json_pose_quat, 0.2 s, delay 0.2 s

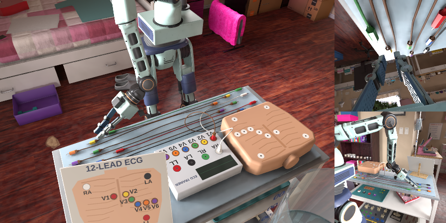R 389 -480 56, 6 -79 -61, 100 8 0, 21. Base. Camera 1157 -542 860, -65 31 -69, 43 90 0
{"arm": {"position": [0.389, -0.480, 0.056], "rotation": [0.323, 0.607, 0.661, -0.300], "gripper": 0.021}, "base": [0.000, 0.000, 0.000]}

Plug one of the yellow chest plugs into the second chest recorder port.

{"arm": {"position": [0.391, -0.501, 0.034], "rotation": [0.325, 0.609, 0.659, -0.298]}}
